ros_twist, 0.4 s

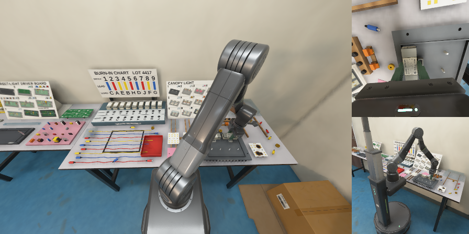R 384 -370 62, 10 3 -100, -100 1 -9, 34. Base. Head 0 45. Camera -87 -2 709, 71 0 -71, 0 -100 0

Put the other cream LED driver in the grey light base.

twist: {linear: {x: 0.007, y: 0.002, z: -0.010}, angular: {x: -0.07, y: 0.19, z: 0.01}}
gripper: {position: 0.025}
cmd_vel: {linear: {x: 0.000, y: 0.000}, angular: {z: 0.000}}
head: {pan: 0.00, tilt: 0.00}
